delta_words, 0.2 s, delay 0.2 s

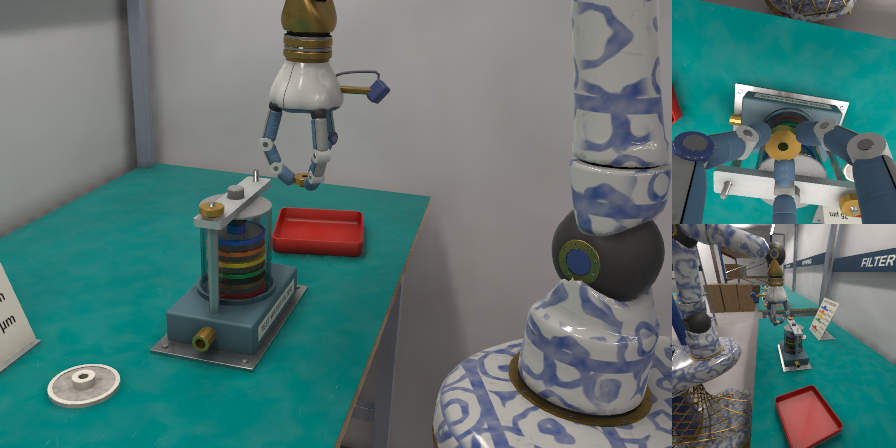R -29 258 828, 0 100 0, -57 0 -82, 23, tips 0 -20 145, 17 9 146, -16 10 145. Base. Camera 475, 2 36 93, 100 -5 0

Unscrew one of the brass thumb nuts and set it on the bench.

R right 35 down 47 near 36 cw 50 close 15t500514494i482490490m517489491 B500500500
